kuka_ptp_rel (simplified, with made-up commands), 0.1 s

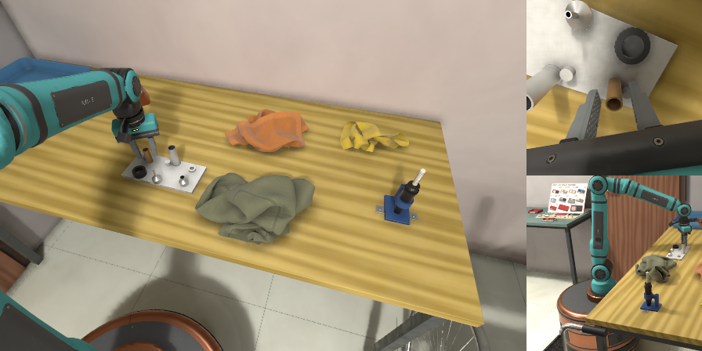R joints -5 -1 115 0 66 -17, 621 51 48, 0 0 -100, -39 92 0, 36. Base. Camera 39 -353 653, 66 6 -75, 10 -100 1

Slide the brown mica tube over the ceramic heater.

; hold
